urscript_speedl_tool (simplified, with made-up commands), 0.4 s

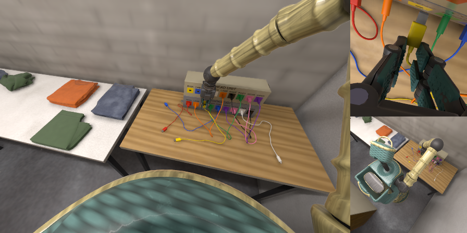R 192 576 599, 2 100 7, 98 0 -21, 17. Base. Camera 702, 0 76 65, 100 0 0

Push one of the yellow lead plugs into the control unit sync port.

speedl(in_tool([-0.001, 0.000, 0.134, 0.00, 0.00, 0.00]), a=5)
rq_move(255)
set_base([0.000, 0.000, 0.000])
